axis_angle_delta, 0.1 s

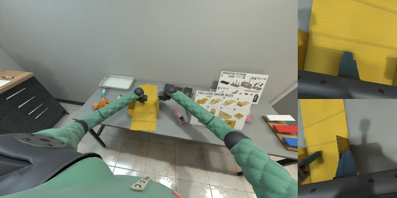R 835 180 876, 26 48 -84, 35 -86 -38, 0. L 793 346 818, 39 1 -92, 25 -96 10, 0. Base. Head 21 45. Camera 139 32 1577, 66 25 -71, 36 -93 0

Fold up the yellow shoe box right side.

right position: -1.1 3.6 -0.8; rotation: 0.76 0.18 0.63 0.2
left position: 0.0 -0.2 -0.5; rotation: -0.92 0.21 -0.32 0.3
base: 0.0 0.0 0.0
head: -0.1 0.0
